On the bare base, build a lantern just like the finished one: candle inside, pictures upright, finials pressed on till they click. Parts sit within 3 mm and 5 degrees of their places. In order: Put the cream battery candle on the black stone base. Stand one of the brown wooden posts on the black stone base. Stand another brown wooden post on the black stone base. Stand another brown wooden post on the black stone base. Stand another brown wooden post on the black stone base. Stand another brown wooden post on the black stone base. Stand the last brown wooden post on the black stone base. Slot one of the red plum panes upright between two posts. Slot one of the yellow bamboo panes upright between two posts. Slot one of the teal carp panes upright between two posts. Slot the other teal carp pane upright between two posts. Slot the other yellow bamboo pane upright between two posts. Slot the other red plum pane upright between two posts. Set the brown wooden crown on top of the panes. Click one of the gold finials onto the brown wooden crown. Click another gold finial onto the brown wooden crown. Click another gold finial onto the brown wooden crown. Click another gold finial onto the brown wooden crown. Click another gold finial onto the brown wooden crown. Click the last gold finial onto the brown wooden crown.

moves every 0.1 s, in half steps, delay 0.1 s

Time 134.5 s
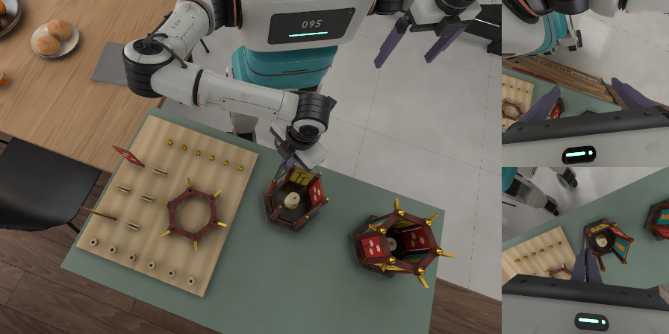C570 R532680312500600500564500423004e459610332 L604649374500600500599500517128e668613399

R505564494
R504560493
R502542494
R501524498
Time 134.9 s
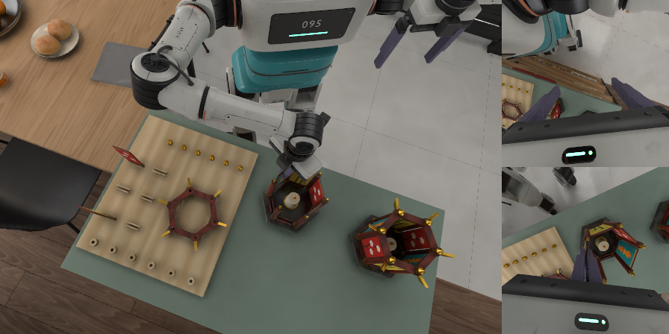C570 R533693311500600500564500423004e461616329 L604649374500600500599500517128e668613399

R500512500
hold
hold
hold
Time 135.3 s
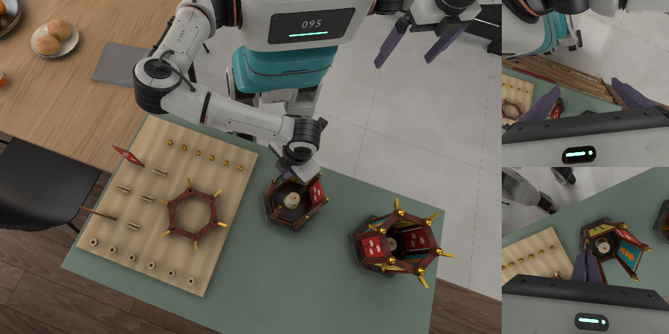C570 R533698310500600500564500423004e461618328 L604649374500600500599500517128e668613399

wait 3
R500504503
R500508506500498500500
R502510504
R500510500
R500512500
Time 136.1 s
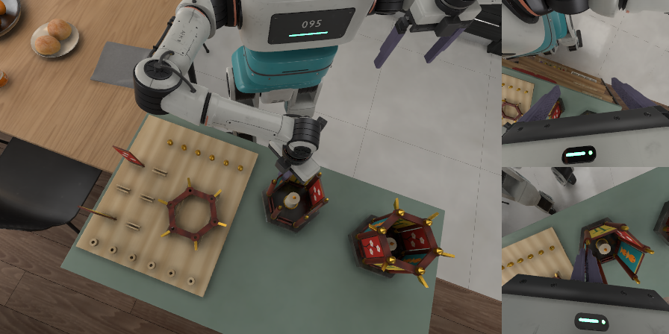C570 R533699311500600500565500424004e461619328 L604649374500600500599500517128e668613399

R500514500
R500516500
R500514500
R500508500
